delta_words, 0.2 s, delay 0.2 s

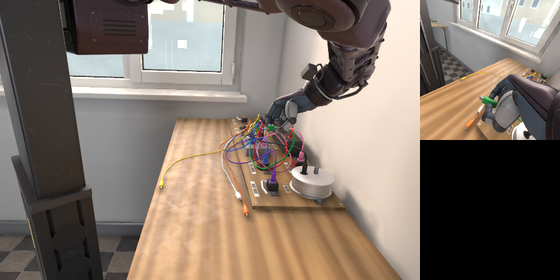R 146 200 582, -41 90 -16, -37 0 93, 1, tips 14 29 89, 16 47 91, 5 38 53, -8 36 47, -18 35 43. Base. Camera 420, 1 36 93, 100 -3 0

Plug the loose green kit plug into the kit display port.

R left 87 up 11 away 20 tipaway 0 close 1t504523484i505478482m500500499r500501500l501499501
